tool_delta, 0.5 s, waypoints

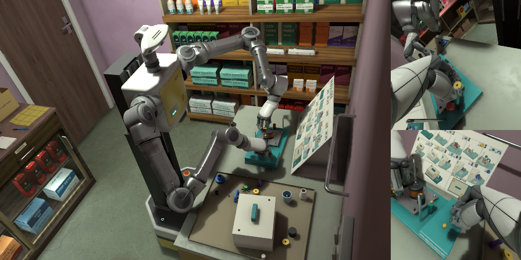R 117 1106 1059, 14 95 26, 98 -10 -19, 5, tips 17 40 134, 26 61 136, 7 61 135, -11 44 71. L 163 1118 1255, -1 100 0, 67 1 74, 16, tips 16 -36 133, 26 -67 135, 7 -68 135, -11 -44 69. Base. Camera 1168, -12 65 75, 98 18 0

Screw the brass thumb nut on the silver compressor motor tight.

R496498513502501501509t500500500i500499499m500516507r500500500 L499498501500500585484t504462481i496520492m499520490r500499494 B500500500
